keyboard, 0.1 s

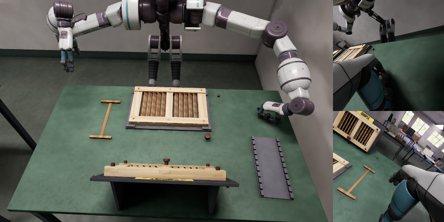R -498 776 1013, 0 100 0, -4 0 -100, 119, tips 21 -14 152, 30 130 154, 6 130 155. L 575 1062 839, -3 100 3, 74 4 -67, 13, tips 24 -35 133, 26 -82 135, 9 -54 93. Base. Camera 1055, 0 76 65, 100 0 0

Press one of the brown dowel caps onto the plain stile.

L> thumb 0 -2 -1 index 0 2 0
